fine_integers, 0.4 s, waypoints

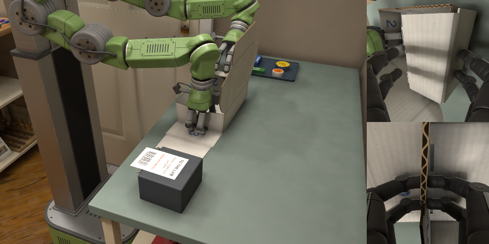R 500 -111 -3, 1 1 -100, 6 100 1, 0, tips 19 -8 127, 18 4 127, -18 3 127, -18 -10 126. L 507 97 93, -5 -68 -73, 6 73 -69, 87, tips 19 53 146, 18 -50 147, -18 -50 147, -18 53 147. Base. Camera 775 -931 597, -31 77 -55, 93 38 0
50012,-11099,-343,913,31288,145,0,1861,-836,12677,1842,422,12662,-1842,309,12697,-1842,-971,12639,50746,9664,9348,-1104,-28989,11500,8717,1866,5291,14611,1842,-5026,14670,-1842,-5009,14668,-1842,5267,14652,0,0,0

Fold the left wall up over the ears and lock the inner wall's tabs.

49657,-11126,-1451,938,31439,83,42,1864,145,12231,1842,-1125,11718,-1842,-1211,11774,-1842,536,11880,50844,9802,8671,-1133,-29314,10760,6890,1813,5227,14645,1842,-2993,13027,-1842,-2978,13025,-1842,5071,14667,2,48,3
